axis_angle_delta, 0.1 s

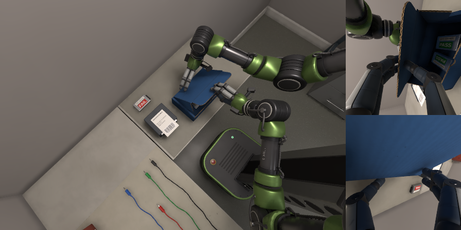R 573 22 96, -11 61 -79, -28 74 61, 79, tips 0 -49 146, 12 48 147, -12 48 146. L 431 9 202, 96 -4 -26, -26 1 -97, 0, tips 0 9 145, 12 -8 146, -12 -7 146. Base. Camera 353 338 847, 21 -19 -96, -75 -66 -3

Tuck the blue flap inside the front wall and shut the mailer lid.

right position: -0.3 0.0 0.0; gripper: 8.0; thumb: 0.0 0.0 0.0; index: 0.0 0.0 0.0; middle: 0.0 0.0 0.0
left position: -0.5 0.1 -0.9; rotation: -0.04 -1.00 0.06 8.6; thumb: 0.0 -2.3 -1.3; index: 0.0 1.9 -1.0; middle: 0.0 2.2 -1.2
base: 0.0 0.0 0.0
